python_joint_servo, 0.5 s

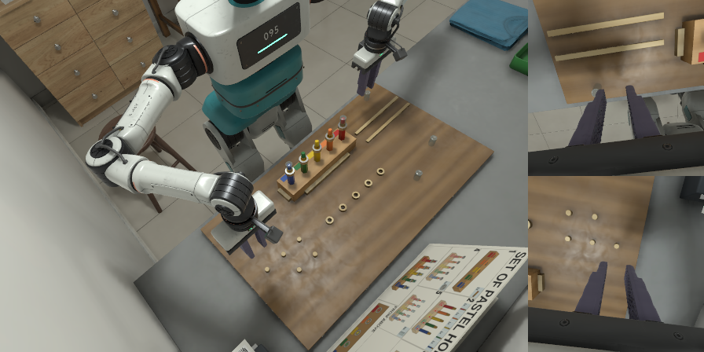R joints 97 58 -88 89 -86 99 -153, 493 -359 175, 0 0 -100, 6 -100 0, 28. L joints 93 65 -91 138 96 -91 76, 287 231 114, -8 -1 -100, 6 -100 1, 32. Torso joints 338. Base. Camera 809 -448 970, -48 24 -84, 62 77 -14
right.servo_j([1.700, 1.018, -1.528, 1.547, -1.503, 1.723, -2.668])
right.gripper.move(0.028)
left.servo_j([1.618, 1.137, -1.583, 2.406, 1.682, -1.589, 1.332])
left.gripper.move(0.032)
torso.move(0.338)
base.move(0.000, 0.000, 0.000)

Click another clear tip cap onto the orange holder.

right.servo_j([1.701, 1.017, -1.528, 1.548, -1.504, 1.724, -2.667])
left.servo_j([1.521, 1.304, -1.642, 2.430, 1.564, -1.539, 1.188])
